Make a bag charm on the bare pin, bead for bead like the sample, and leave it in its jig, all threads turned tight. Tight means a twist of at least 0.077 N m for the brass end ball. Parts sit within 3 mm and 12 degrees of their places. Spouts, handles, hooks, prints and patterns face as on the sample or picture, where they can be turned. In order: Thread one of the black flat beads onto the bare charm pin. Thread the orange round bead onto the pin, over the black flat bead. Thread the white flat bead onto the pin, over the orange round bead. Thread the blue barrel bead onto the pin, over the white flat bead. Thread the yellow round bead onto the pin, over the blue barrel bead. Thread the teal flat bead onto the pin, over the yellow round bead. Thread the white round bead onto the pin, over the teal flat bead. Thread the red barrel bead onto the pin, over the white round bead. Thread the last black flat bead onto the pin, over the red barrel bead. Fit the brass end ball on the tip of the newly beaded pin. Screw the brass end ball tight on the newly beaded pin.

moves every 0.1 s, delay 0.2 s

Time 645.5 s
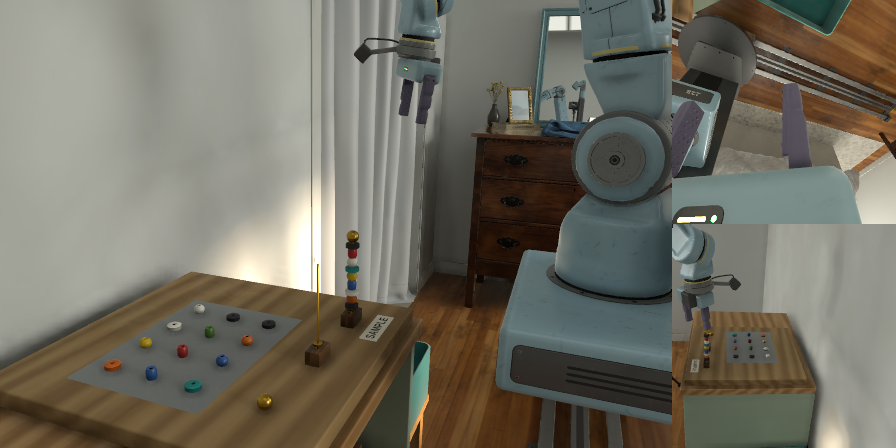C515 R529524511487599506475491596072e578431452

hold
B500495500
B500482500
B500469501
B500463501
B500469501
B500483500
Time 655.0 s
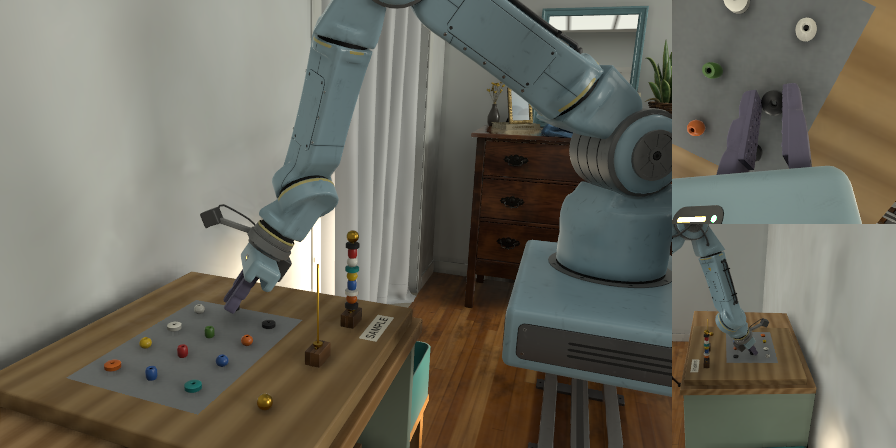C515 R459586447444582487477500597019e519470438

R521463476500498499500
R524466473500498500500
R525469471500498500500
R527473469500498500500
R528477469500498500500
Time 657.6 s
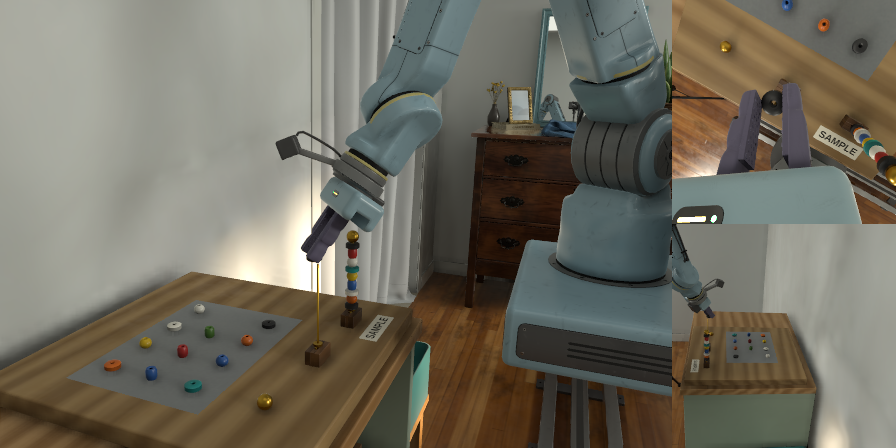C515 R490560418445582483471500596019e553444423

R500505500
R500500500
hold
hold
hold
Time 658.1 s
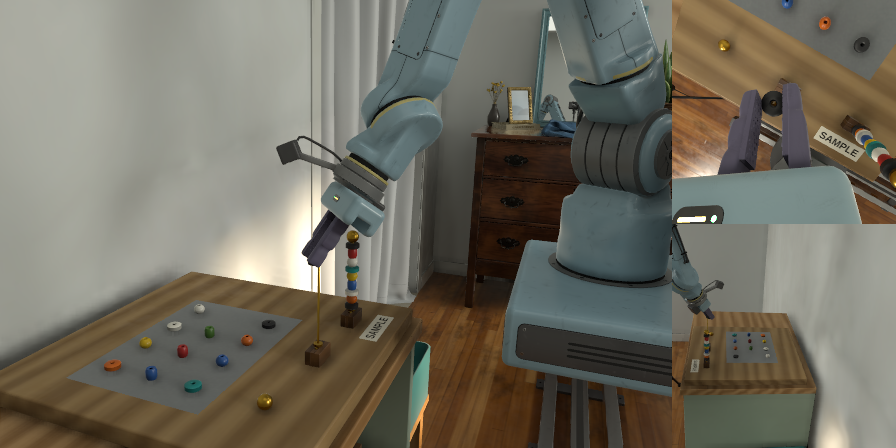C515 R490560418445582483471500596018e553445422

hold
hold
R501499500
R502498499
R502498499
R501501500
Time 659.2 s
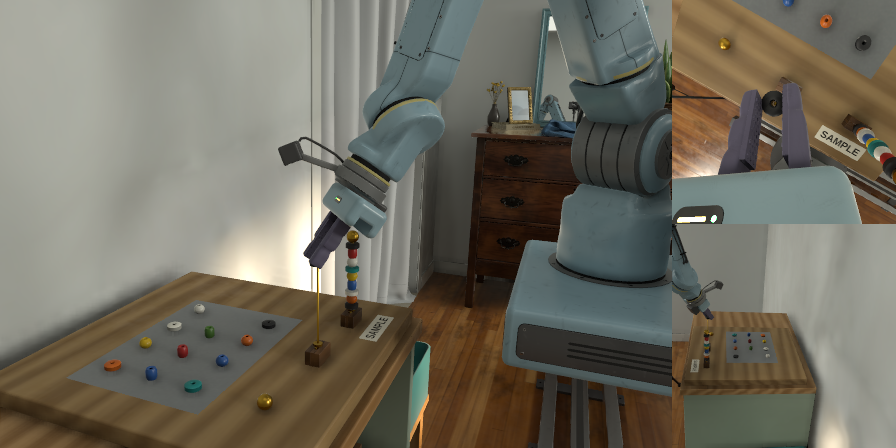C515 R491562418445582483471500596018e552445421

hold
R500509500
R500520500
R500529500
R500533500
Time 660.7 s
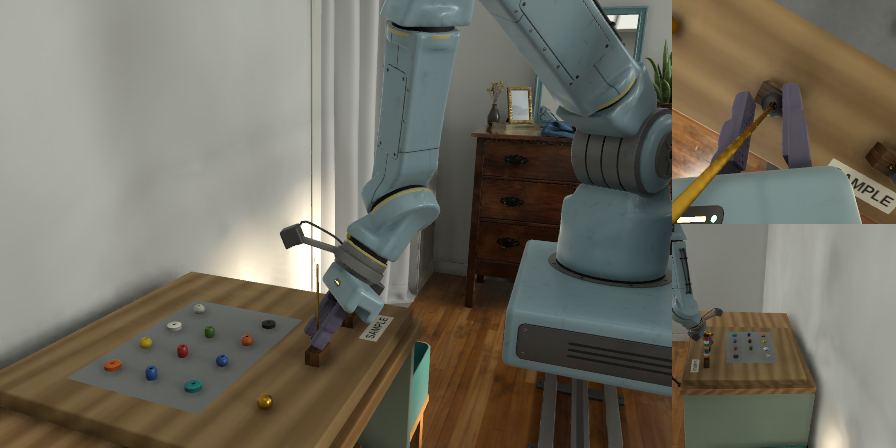C515 R491587418445582483471500596027e533467407

hold
hold
hold
R500494502500500500505
R499486503
R499475503
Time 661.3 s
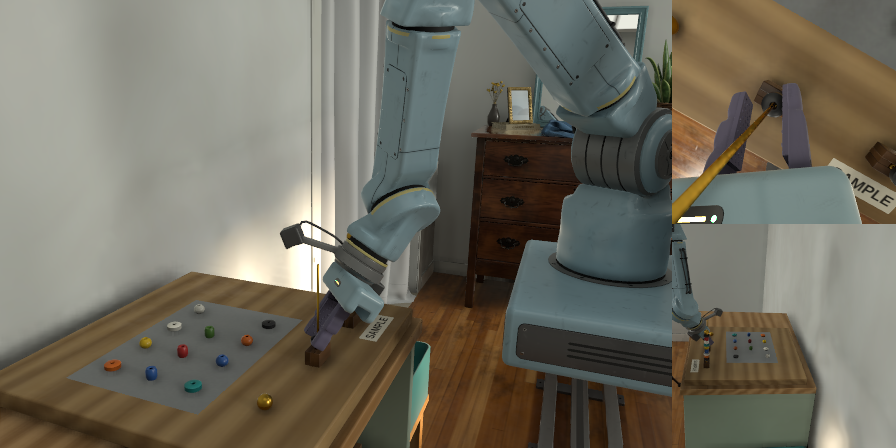C515 R491587418445582483471500596027e533466408

R500465501
R500457500
R499452500
R492452503500498499500
R485459507500495499500
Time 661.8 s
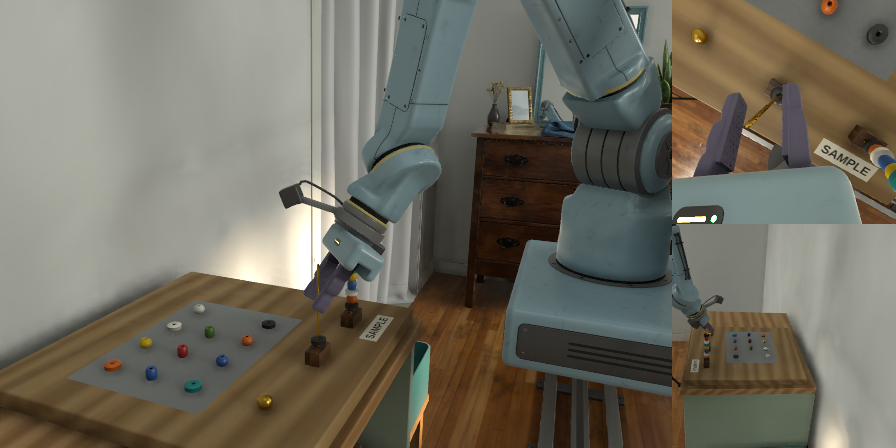C515 R491569419445582483471500596032e548449418

R475476512501492500500
R470495513501490500500
R467508514500487499500e471512531
R468520515500485499500e462520528
R471531513500483499500e457528523
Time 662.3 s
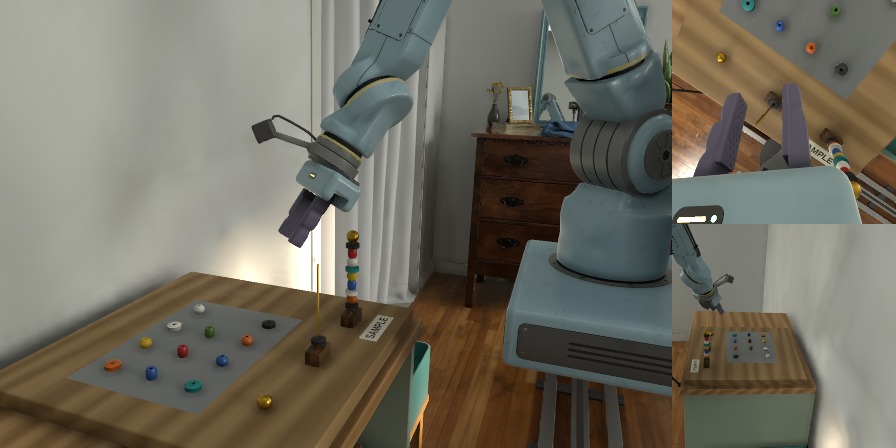C515 R479556424448582477458499591032e546445438

R476541509500482499500e456534517
R485544505501483499500
R492542503501485499500
R496537501500488499500
R499528500500493500500
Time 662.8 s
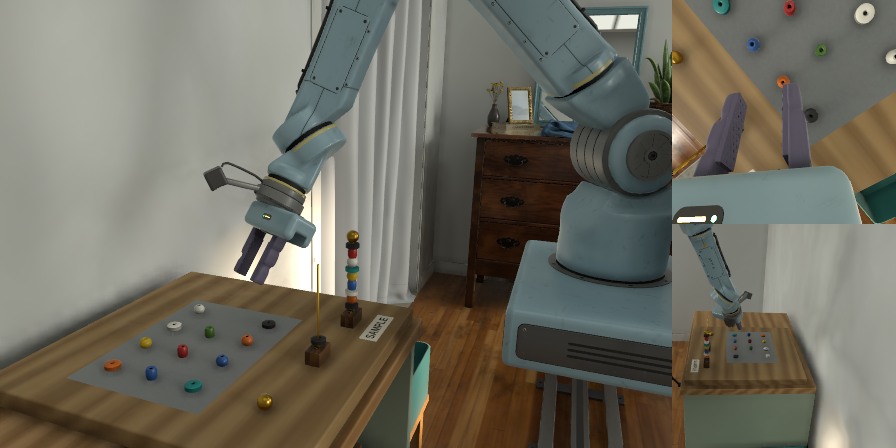C515 R467575429460584464433500574032e525462445

R501516499500496500500
R501507499
hold
R500500500
hold
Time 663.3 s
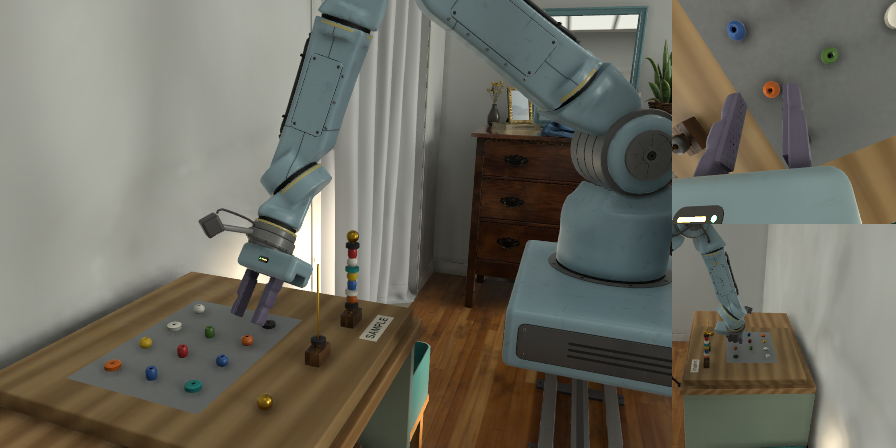C515 R466586429464584459425500566032e519469446

R500502499
R501508496
R501513494
R501514495
R500512498
R500510499
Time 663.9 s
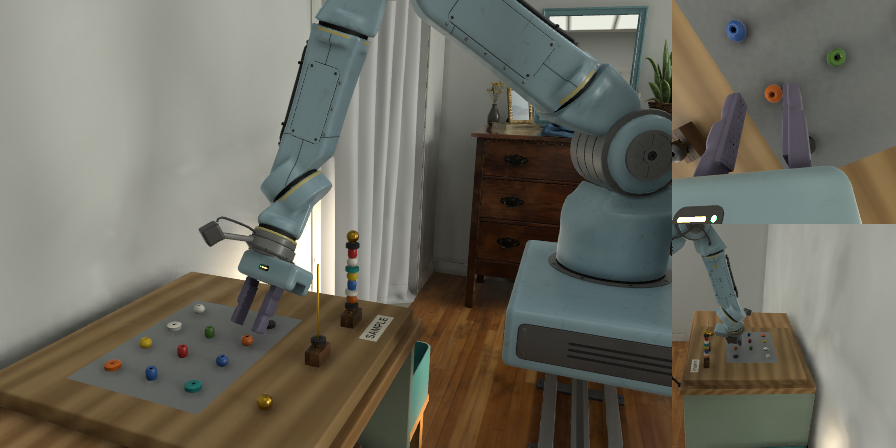C515 R467590427464584459425500566032e517472444

R500506499
hold
hold
R500501500500500500480
hold
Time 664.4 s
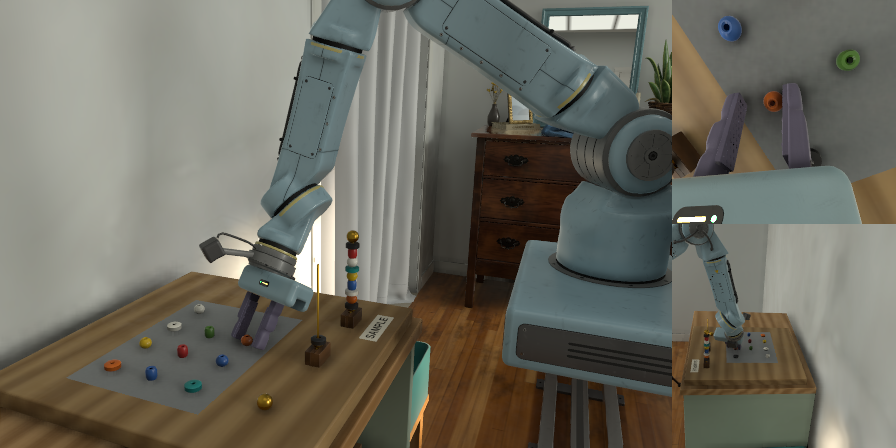C515 R467593427464584459425500567032e515474444

R500500500
hold
R500500500500500500496
hold
hold
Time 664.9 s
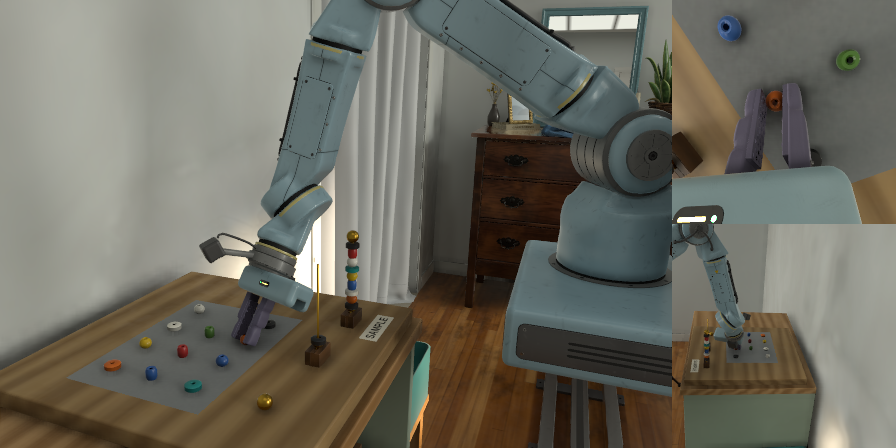C515 R467593427464584459425500566014e515474444

hold
R500491500
R500481500
R501468500500501500500
R502461500500503500500
R503456499500509500500
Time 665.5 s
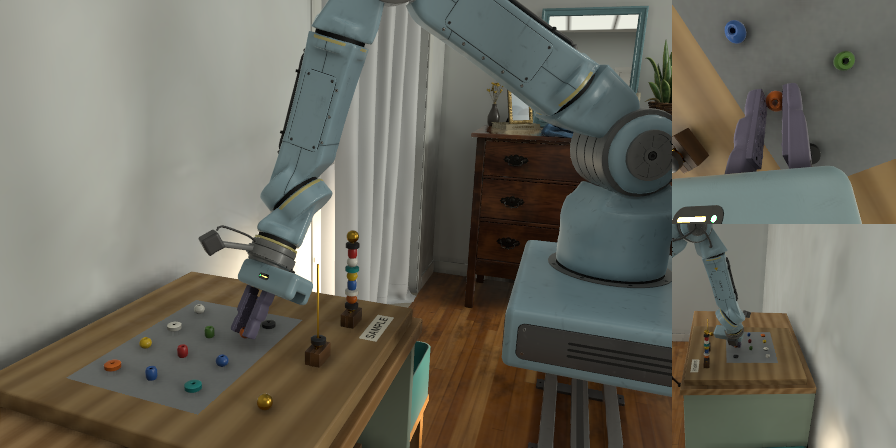C515 R467588427464584460425500567014e519468445

R505455498500514500500
R508460497500517500500
R512465495500518500500
R520473491500518500500
R527481488501517500500
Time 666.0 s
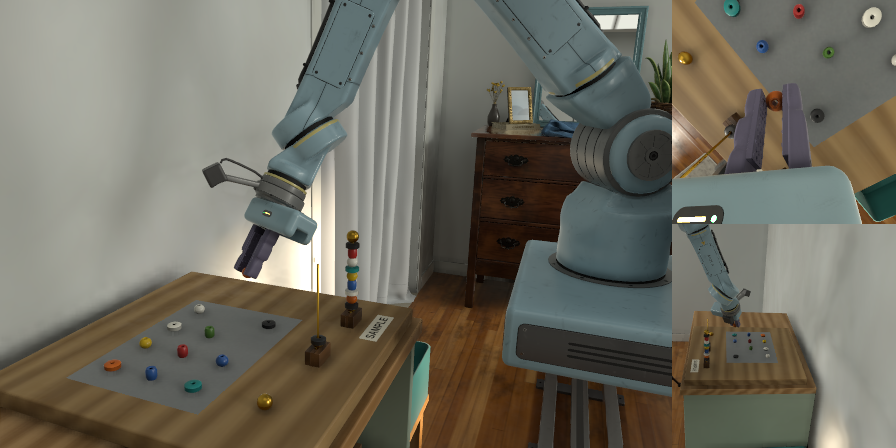C515 R470565426456584468442500582014e537451442

R529492487501515500500
R528499486500513500500
R523502489500510500500
R516502493500506500500
R508502497
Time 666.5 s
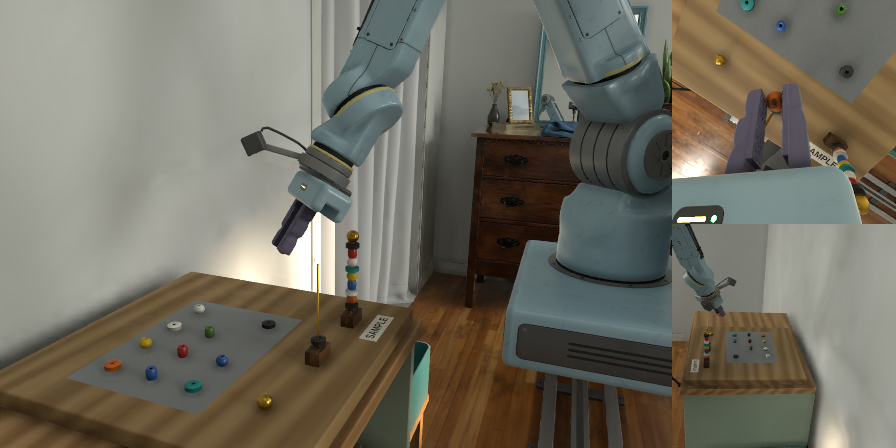C515 R484558419449584482467500594014e551444426

hold
hold
R500500499
hold
R500500500
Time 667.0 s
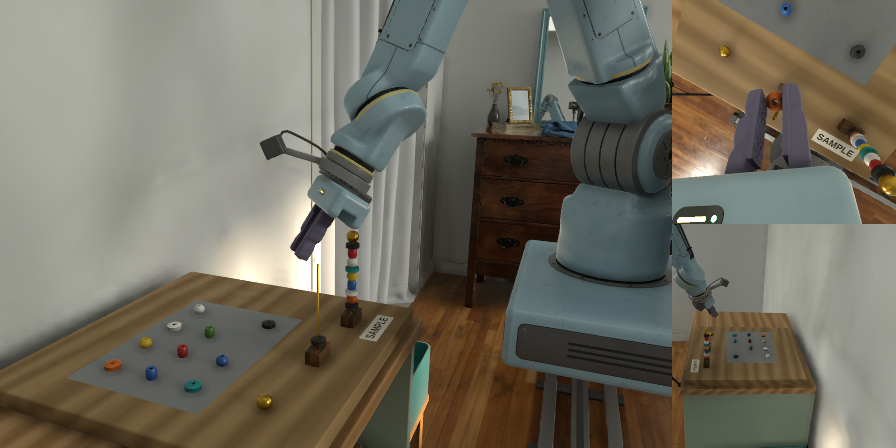C515 R487559418448584484470500596014e552444424

R501500500
R503500500
R505499499
R505500499
R505500499
R505500500
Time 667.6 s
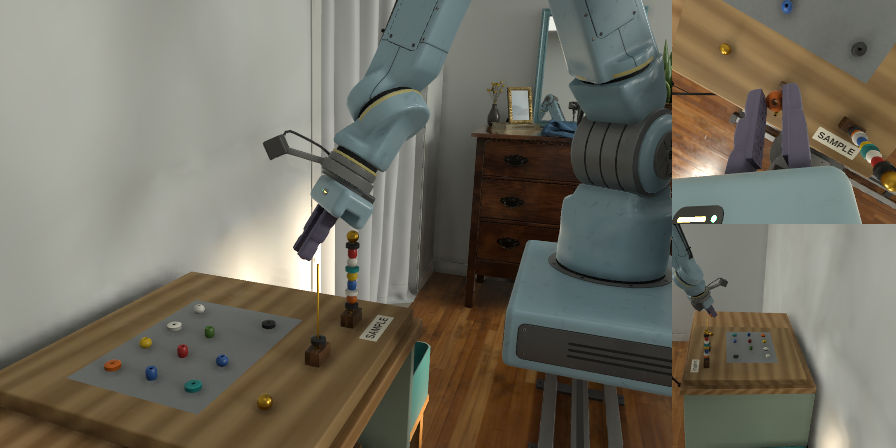C515 R488559418448584484470500596014e554444423

R505500500
R504501499
R504502499
R504502500
R502503500
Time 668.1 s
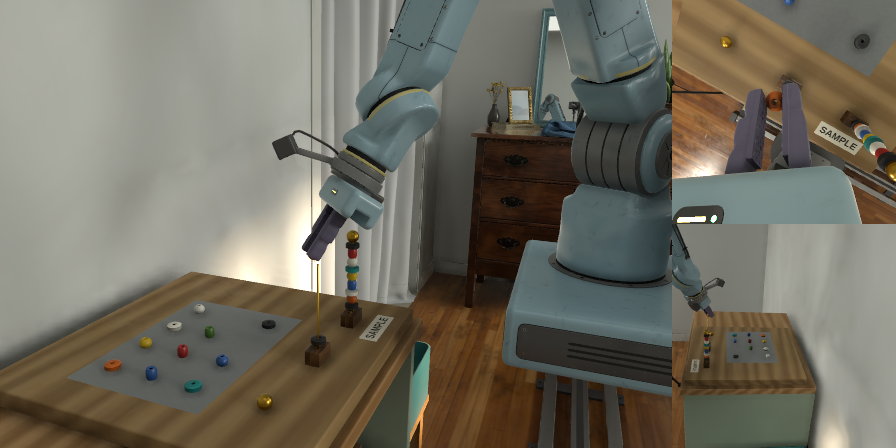C515 R491559417448584484470500596014e555444422

R500505500
R500506500
R500505500
R500503500
hold
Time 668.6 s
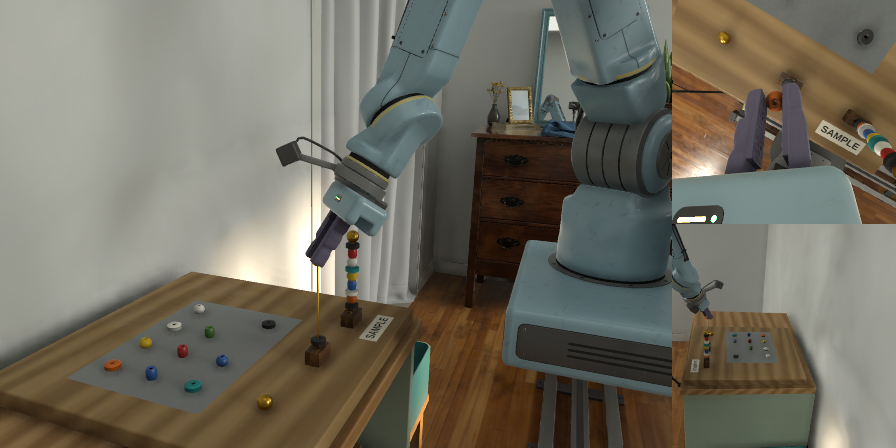C515 R492561418448584484470500596014e553445420

hold
R500509500
R500518500
R500526499e479519484
R500531500e476524482
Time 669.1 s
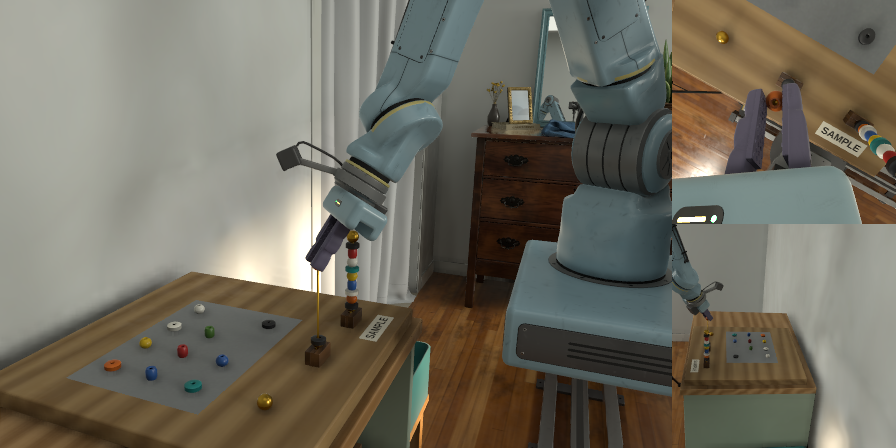C515 R492565418448584484470500596014e550448417

R500534501e474528481
R500532500e476528482
R500525500e481523486
R500518500e487517491
R500510500e493510495
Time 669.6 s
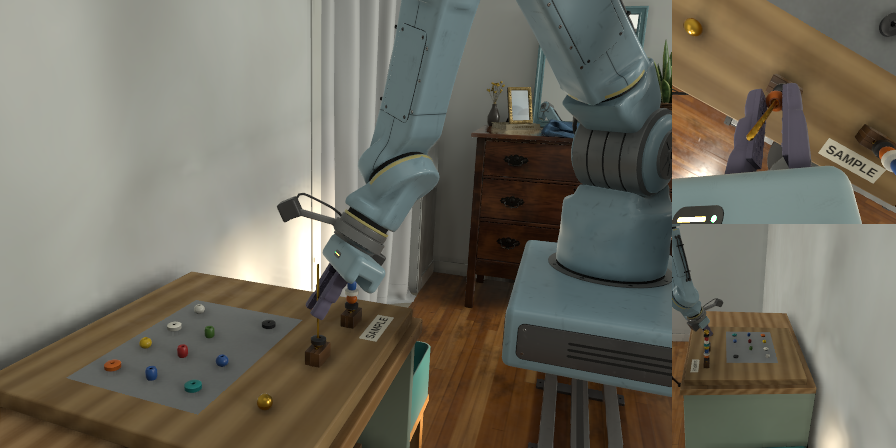C515 R492581418448584484470500595014e538462408

R500505500500500500510e497505498
R500502500501500500509e499501500
hold
hold
hold
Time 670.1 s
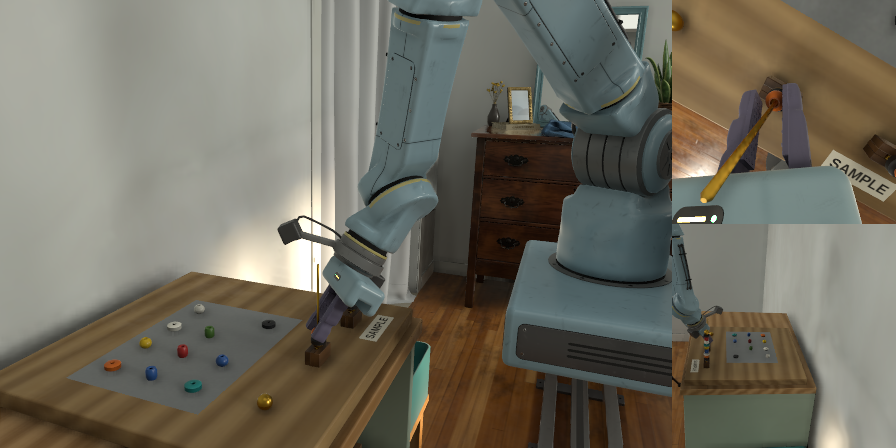C515 R492585417448584484470500595023e536465406

hold
R500493501500500500513
R499484503
R499472503
R500461501
R500452500
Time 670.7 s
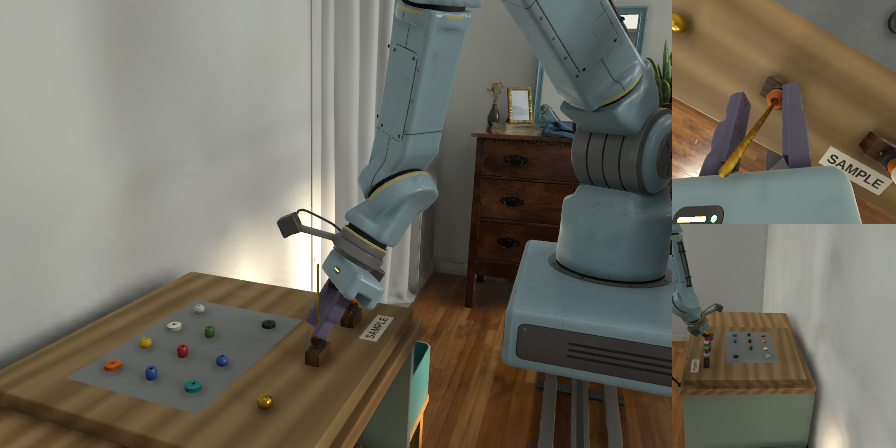C515 R491580418448584484470500595036e540458410

R496452503
R478470511499502501500
R460493519499503501500
R452511522500503501500
R453516523500504502500
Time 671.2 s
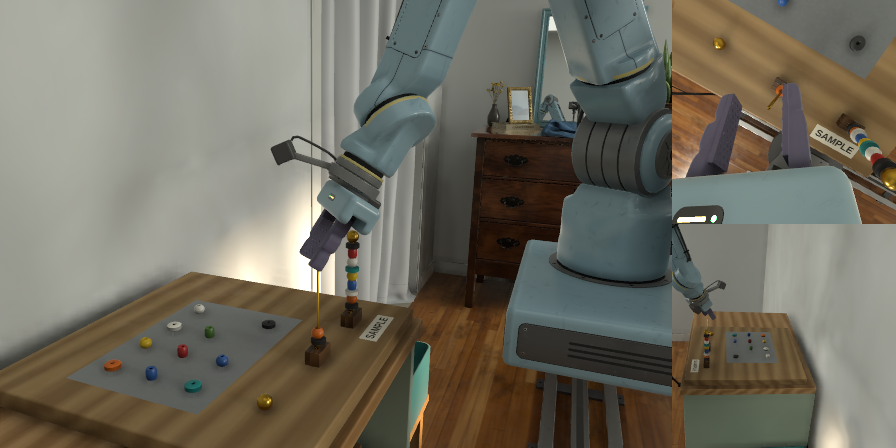C515 R485560421447583485472500596036e548446425

R455520522499505502500
R455523522499505502500
R456526522500505502500
R458528520500504503500
R461530519499504503500
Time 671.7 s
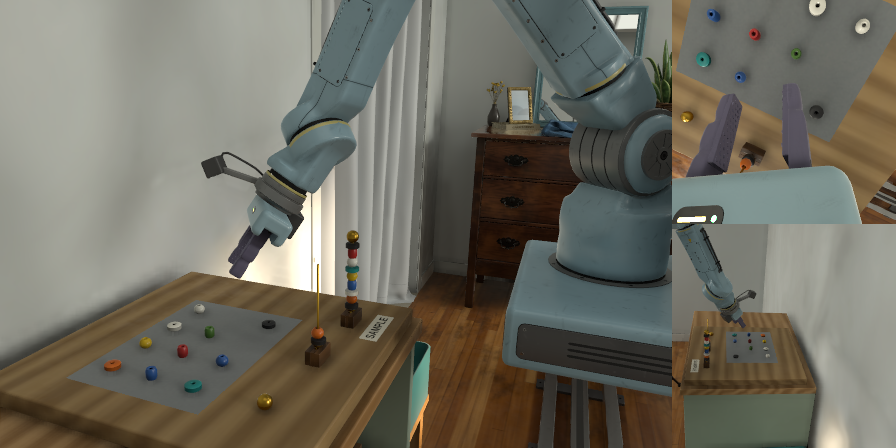C515 R460570434444582489480500598036e529460430

R467528516499503502500e472532511
R477523511500502501500e480525509
R486516506500501501500
R494508502
R498503501
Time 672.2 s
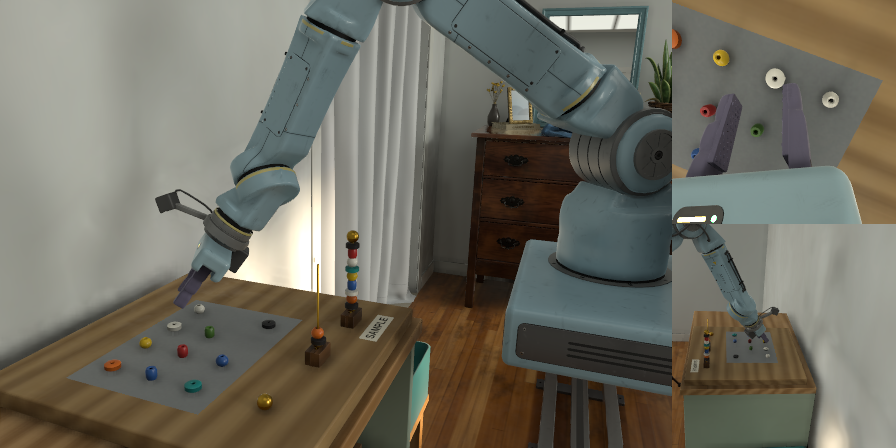C515 R443584442441580492486500599036e516475435

R500500500
hold
R500501499
R498506497
R495512495
R495514495
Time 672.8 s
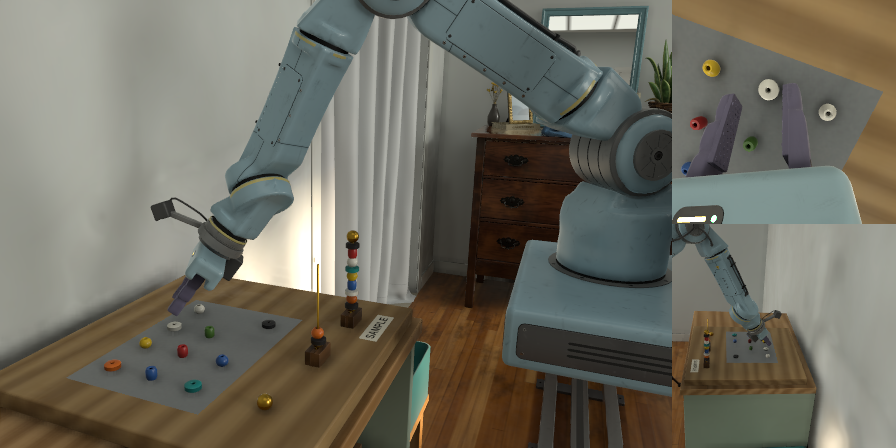C515 R441586442440580492486500599036e515477434

R497513497
R499510498
R499507499
hold
hold
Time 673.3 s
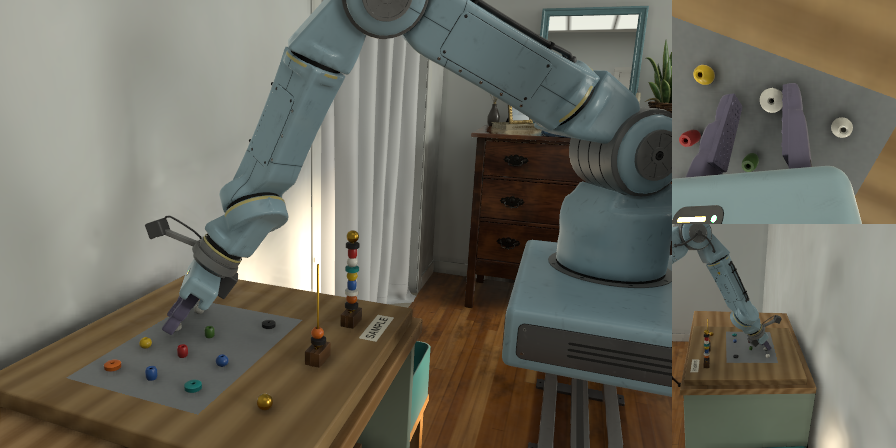C515 R440592440440580492486500599036e512483431

hold
R501500500500500500480
hold
R500500500
hold
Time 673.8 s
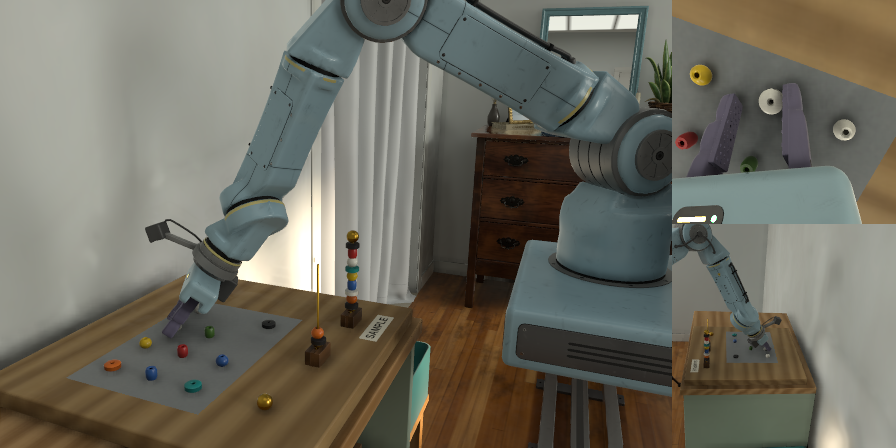C515 R440593440440580492486500599028e512483431

R500501499500500500495
hold
hold
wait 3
R500491500
R503479499
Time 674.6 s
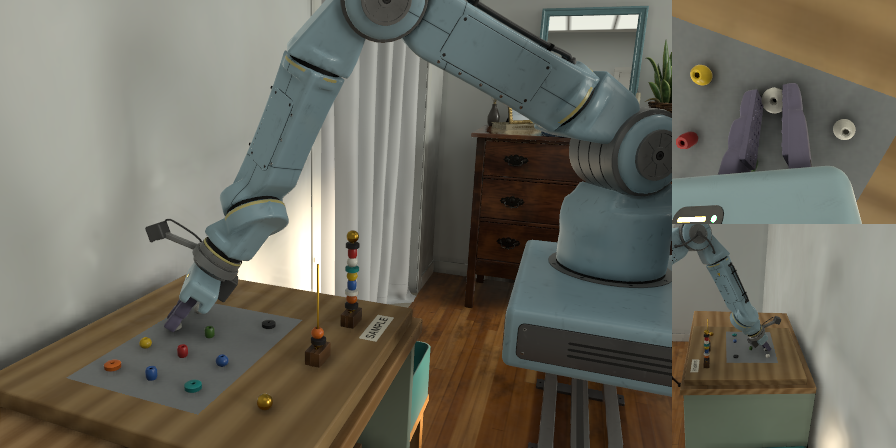C515 R440593440440580492486500599018e512483431

R512467495500499500500
R522462489500497500500
R531462484500496500500
R538465482500496499500
R542469480500496499500
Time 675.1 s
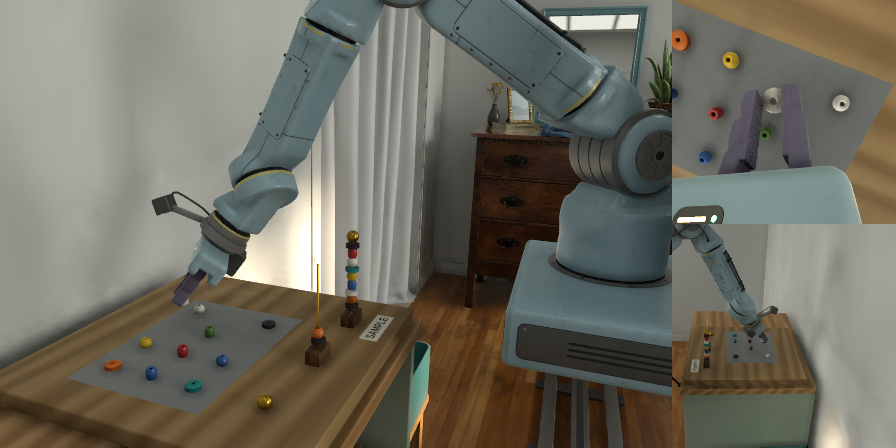C515 R447578437440580490483500599018e522467431

R543472480500495500500
R546476478500495500500
R547480478500496500500
R544485479500497500500
R540490481500497499500
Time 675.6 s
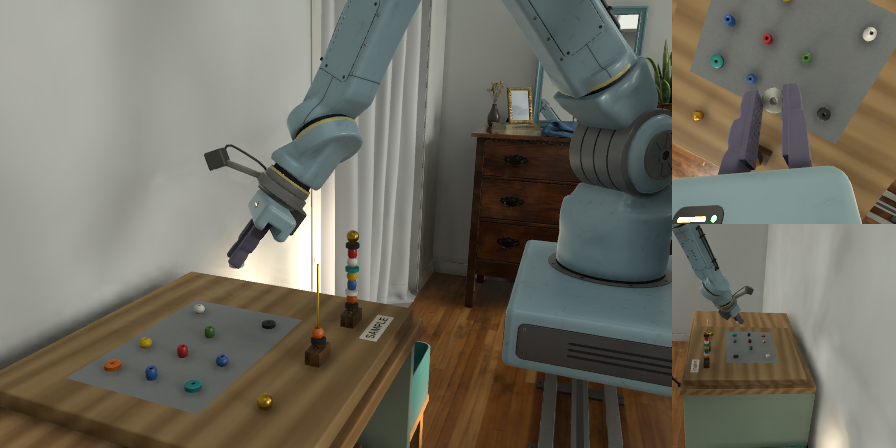C515 R470563426441580485475500597018e543450424

R530495486
R519498491500499500500
R509500495
hold
hold
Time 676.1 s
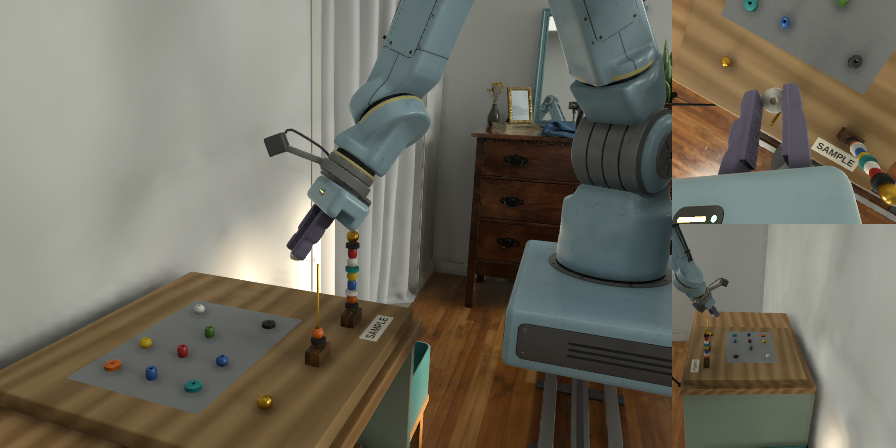C515 R487559418442580482471500596018e553445420

hold
hold
R502500500
R504500500
R505499500
R504500500
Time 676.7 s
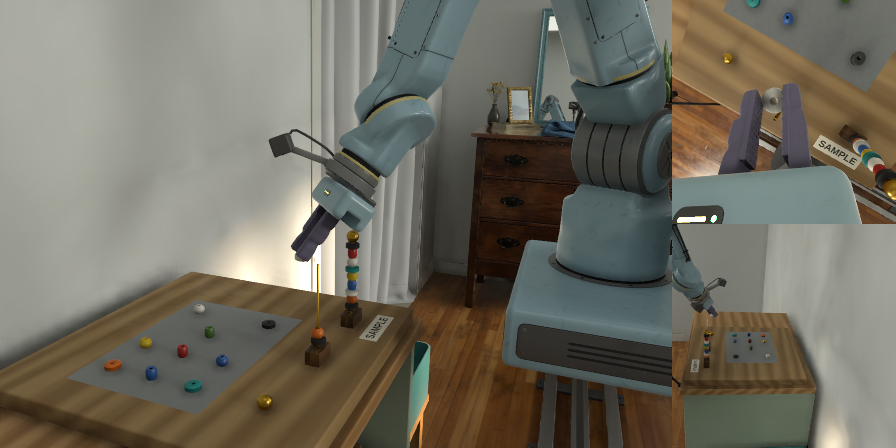C515 R488559418442580482471500596018e554445419

R504500500e501498503
R504501500
R504500500
R505500500
R504501500
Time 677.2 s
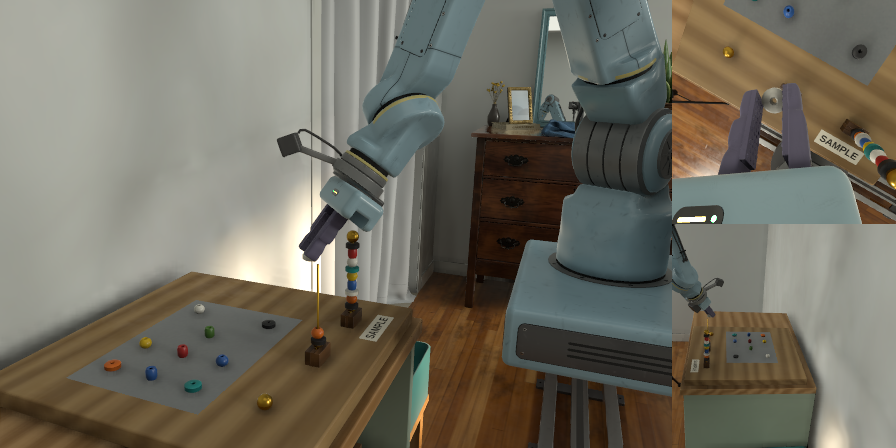C515 R490559418442580482471500596018e554444420

R503503500
R502504500
R501505500
R500505500
R500505500
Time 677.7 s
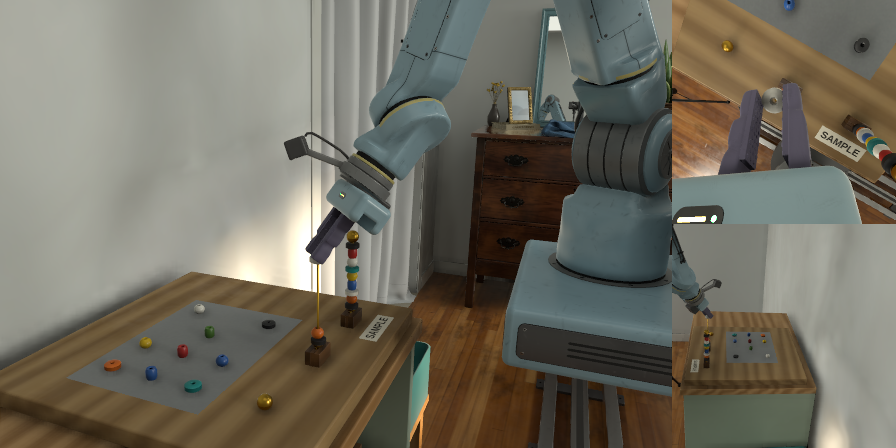C515 R492560418442580482471500596018e554445419

R500503500
hold
hold
R500511500
R500523500
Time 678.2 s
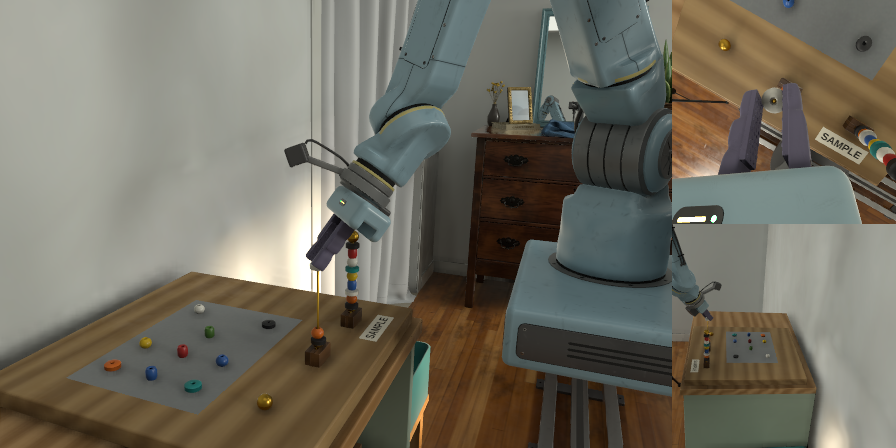C515 R492562418442580482471500596018e553446418

R500533500
R500537501
R500533501
R500524500
R501513500
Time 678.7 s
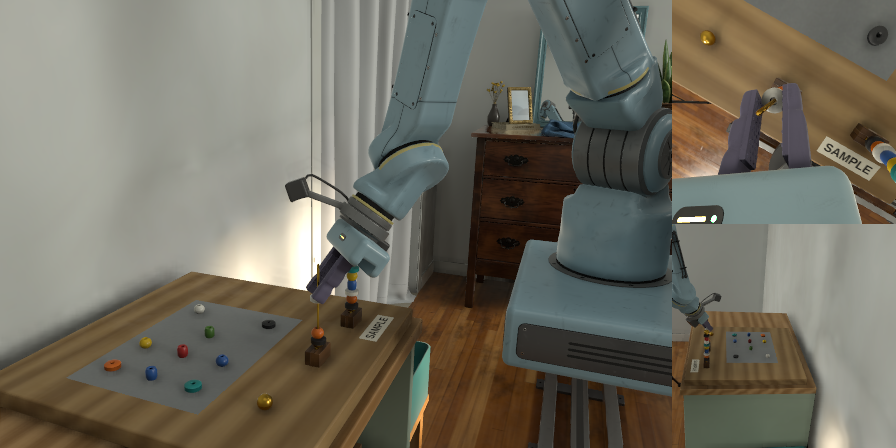C515 R492577418443580482471500596018e540460408

R500505500500500500510
R500501500500500500509
hold
hold
hold
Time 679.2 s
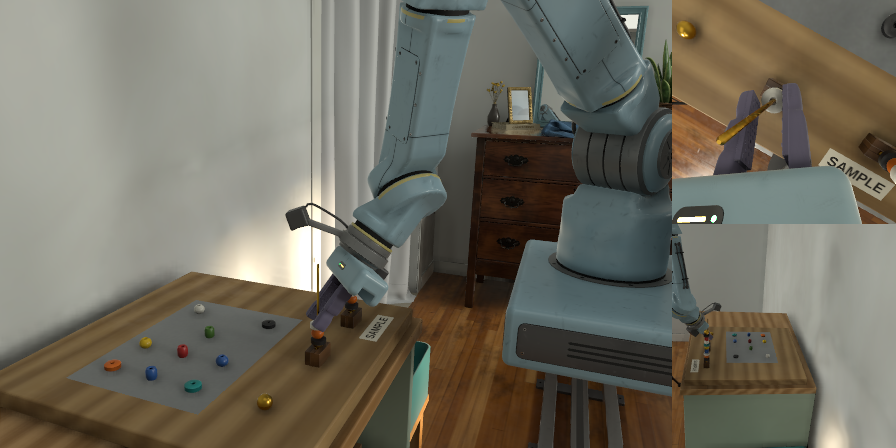C515 R492582418442580482471500596027e537463406

hold
R500494501500500500503
R499487503
R499476503
R499466501
R499458499
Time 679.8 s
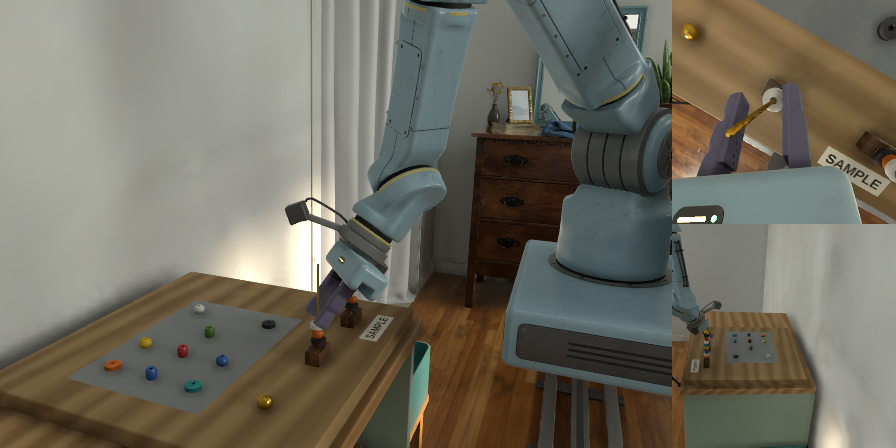C515 R491578419442580482471500596030e541458410

R494458499
R477475496
R460496491
R452512489
R454518490500499500500
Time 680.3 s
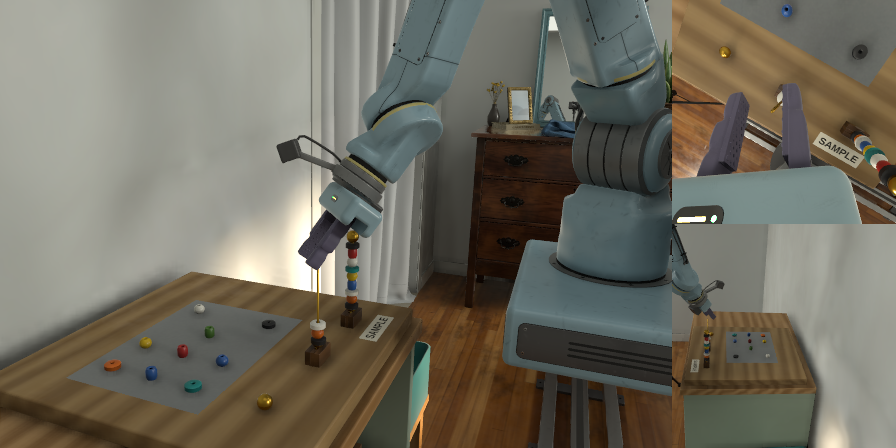C515 R485560418442580482471500596030e549448419

R455521490
R456524490500499500500
R458526491
R460528492
R465529492
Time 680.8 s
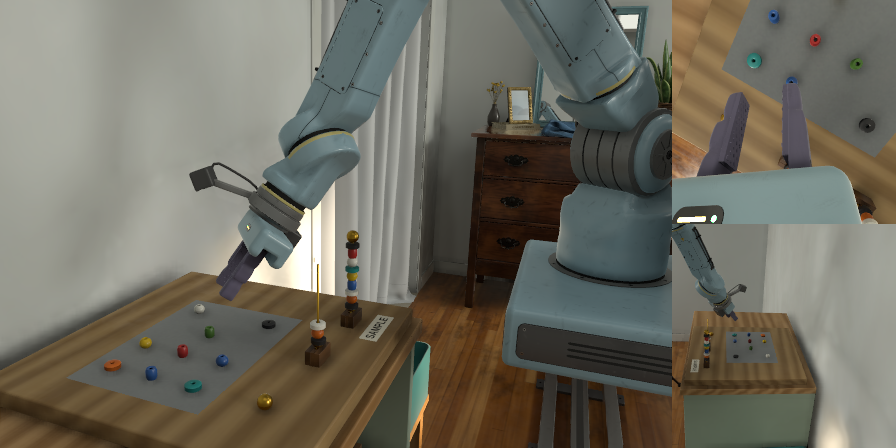C515 R460571412443580482470500595030e531463418

R471528492
R479522495500499500500
R488515497
R495508499
hold
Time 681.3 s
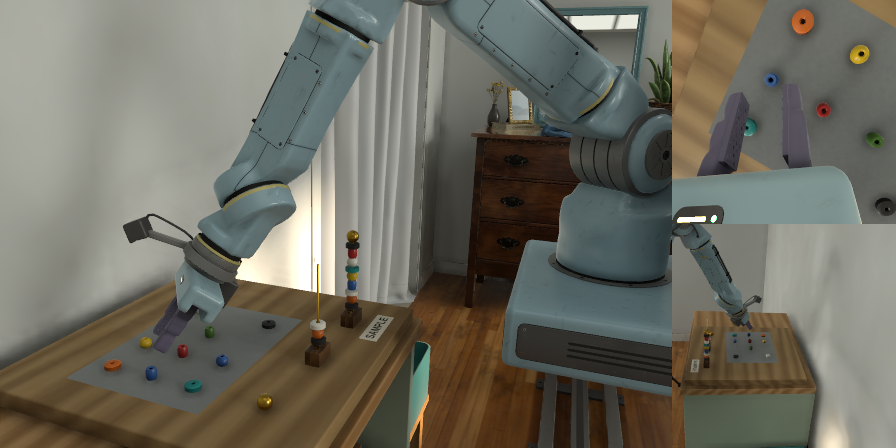C515 R444584408443580482469500595030e520477418

hold
hold
R498506497e497505500
R496512494
R497514494
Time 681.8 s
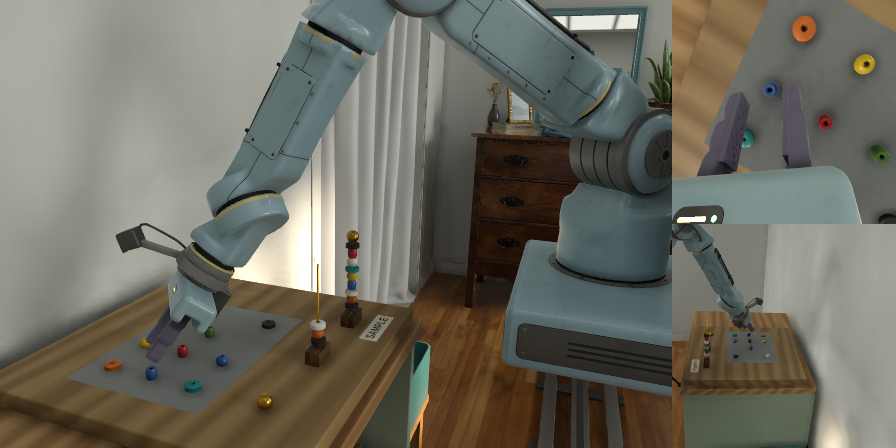C515 R443586408443580482469500595030e519478418

R498512496
R499510498
R499507500
R500503500
R500501500
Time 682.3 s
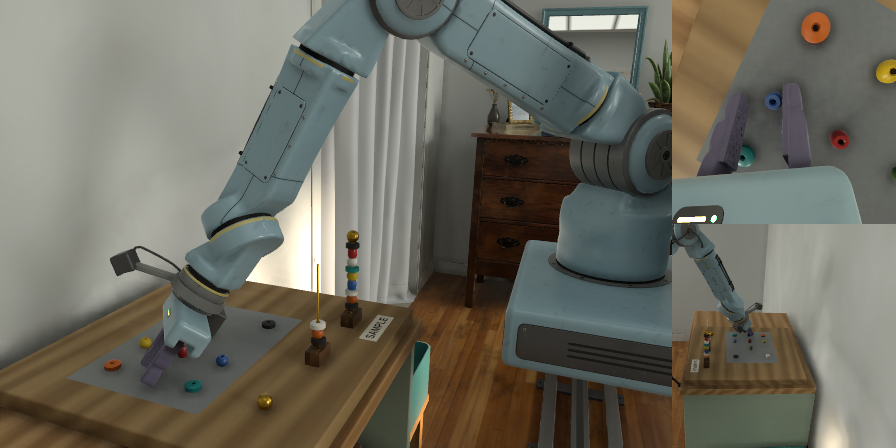C515 R442593406443580482469500595030e517483415

hold
R500500500500500500480
hold
hold
hold
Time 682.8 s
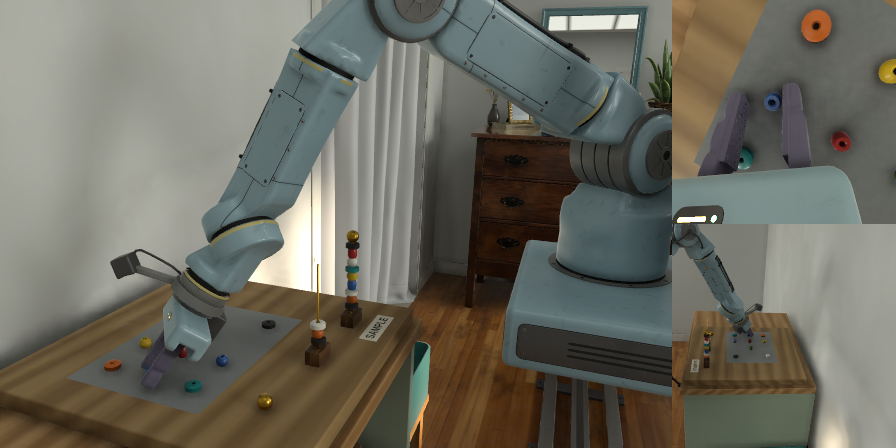C515 R442593406443580482469500595021e517484415

R500500500500500500496
hold
hold
R500490500
R502480500
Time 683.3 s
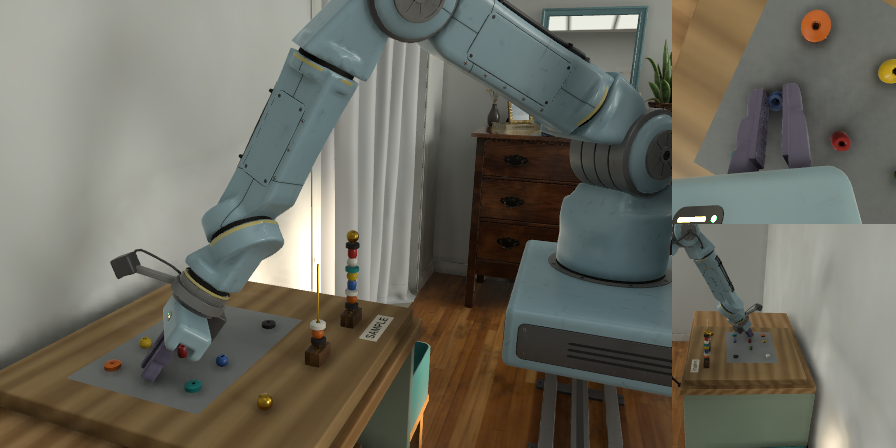C515 R442593406443580482469500595013e517484415

R511470503
R520464506
R530462507
R536465509500501500500
R540469511
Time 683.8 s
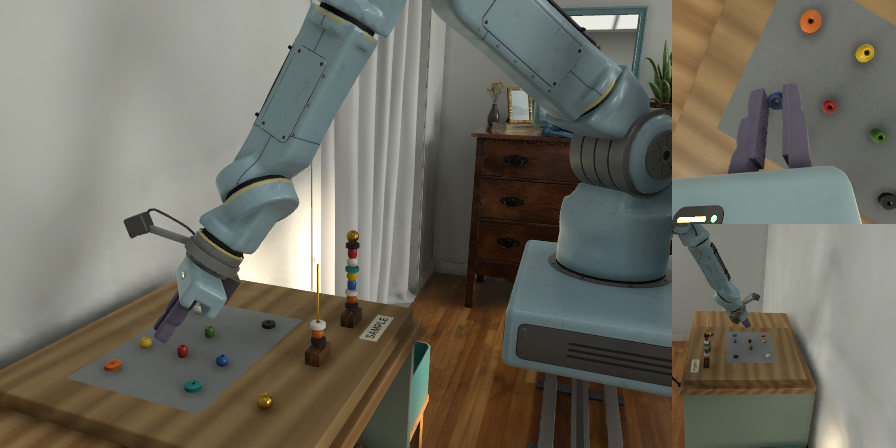C515 R450577408443580481469500595013e526468418

R543472512
R545476512500501500500
R546479512
R544485511e530477506
R540490511e525482506
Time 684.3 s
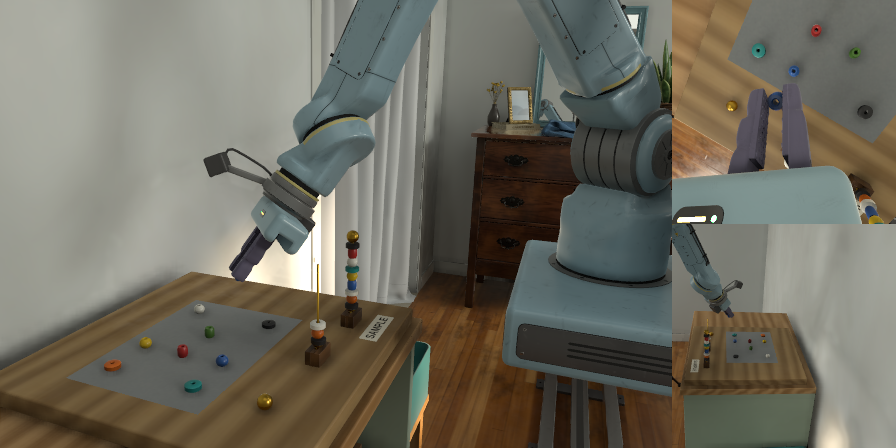C515 R474562414442580482470500595013e545451418

R529496508
R519499505
R508500502
R502500501
hold
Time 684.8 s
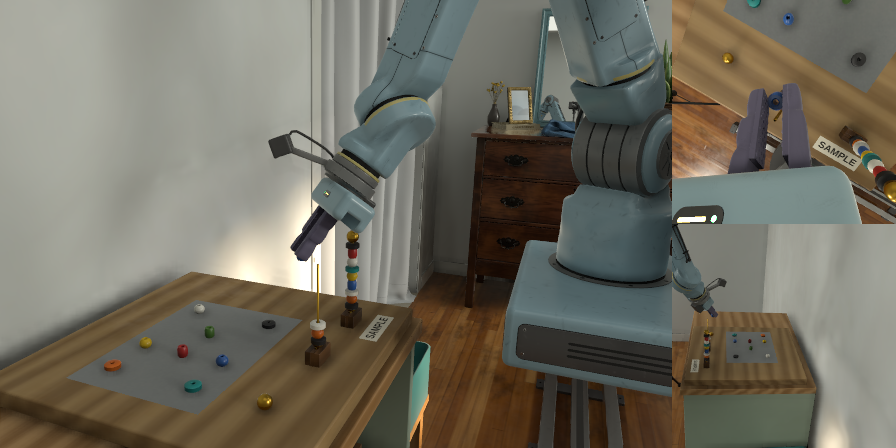C515 R487559418442580482470500595013e553445420

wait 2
R502499500
R504497499
R505497499
R505499499
R505500499
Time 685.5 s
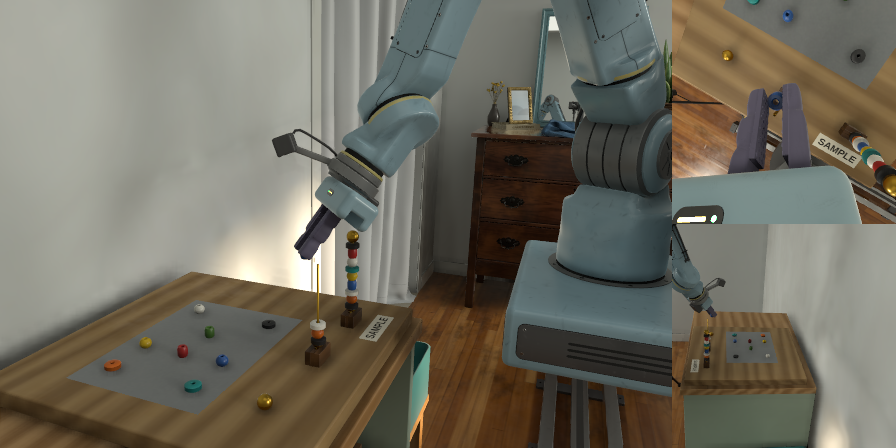C515 R489558418442580482470500595013e554444420

R505501499
R505501500
R504502500
R502503499
R501505499
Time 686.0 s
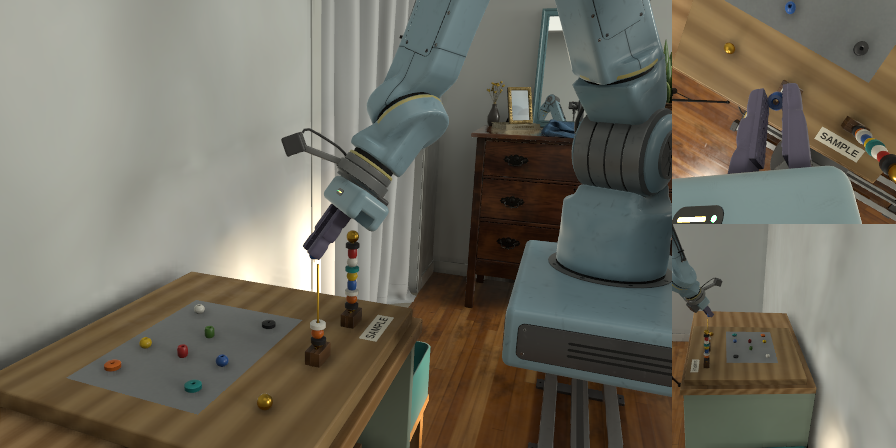C515 R491559418442580482470500596013e555444419

R500506500
R500505501
R500504500
hold
R500500500
